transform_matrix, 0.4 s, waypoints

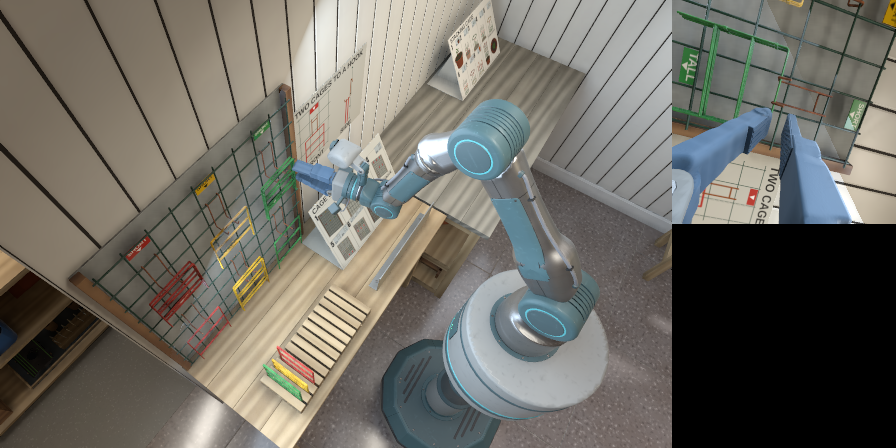R 711 9 559, 98 20 0, 0 -1 100, 17. Base. Camera 254 536 1467, 27 -42 -87, -82 -57 2
matrix: -0.197 0.004 0.980 0.711 0.980 -0.006 0.198 0.009 0.006 1.000 -0.003 0.559; gripper: 0.017
base: 0.000 0.000 0.000

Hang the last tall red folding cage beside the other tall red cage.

matrix: -0.414 0.010 0.910 0.656 0.910 0.011 0.414 0.052 -0.006 1.000 -0.013 0.521; gripper: 0.024
